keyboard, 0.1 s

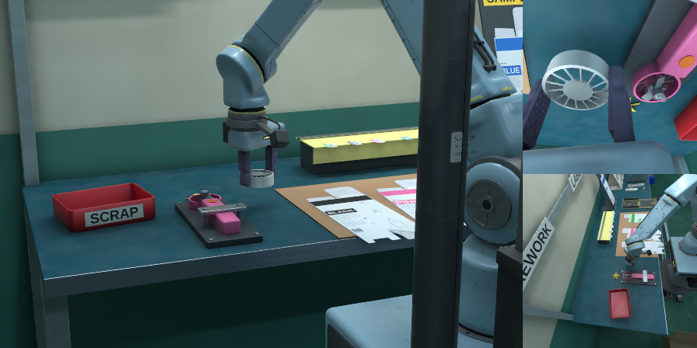R -29 371 1361, -1 100 1, -66 0 -75, 54. Camera 434, 0 26 97, 100 1 0

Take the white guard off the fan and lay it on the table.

> d2 f12 w1 x10
